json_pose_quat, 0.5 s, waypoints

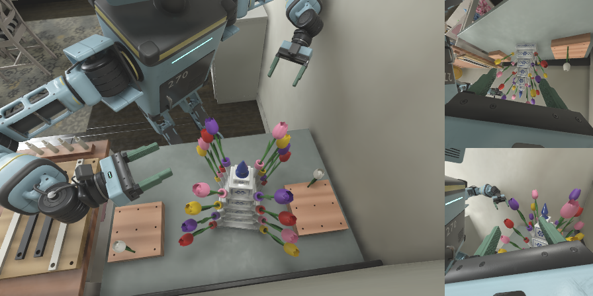R 378 -313 411, 27 96 -5, 96 -26 12, 80. L 372 228 307, 14 -81 -57, 99 17 1, 90. Base. Camera 666 -377 853, -39 36 -85, 72 69 -3
{"right": {"position": [0.378, -0.313, 0.411], "rotation": [0.383, -0.551, -0.471, -0.572], "gripper": 0.080}, "left": {"position": [0.372, 0.228, 0.307], "rotation": [0.356, 0.575, 0.676, -0.294], "gripper": 0.090}, "base": [0.000, 0.000, 0.000]}

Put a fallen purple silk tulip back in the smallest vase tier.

{"right": {"position": [0.366, -0.359, 0.408], "rotation": [0.390, -0.614, -0.429, -0.535]}, "left": {"position": [0.373, 0.228, 0.307], "rotation": [0.356, 0.571, 0.680, -0.292]}}
